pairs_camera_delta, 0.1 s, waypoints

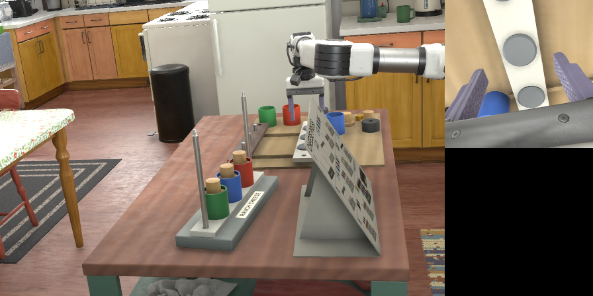R 260 -97 1925, 11 95 30, -97 3 23, 78. Base. Camera 1501, -10 -94 -31

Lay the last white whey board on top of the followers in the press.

position x=+2 y=+16 z=+6 | base forward=+0 left=+0 turn_left=+0.0
